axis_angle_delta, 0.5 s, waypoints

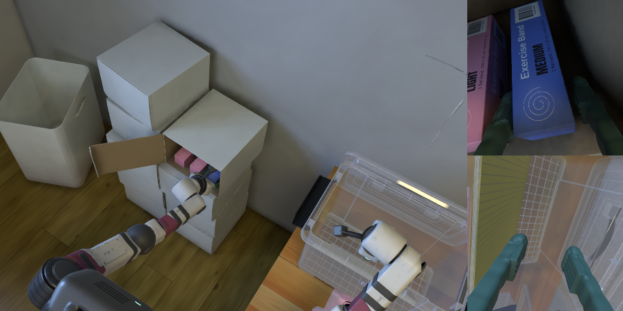R 629 -305 948, 50 5 -87, 86 9 50, 40. L 728 252 563, 81 2 -59, 3 -100 0, 55. Camera 9 -264 1911, 50 31 -80, 61 -79 7

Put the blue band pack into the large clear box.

right position: 0.0 0.0 0.0
left position: 0.0 0.0 0.0; gripper: 4.1
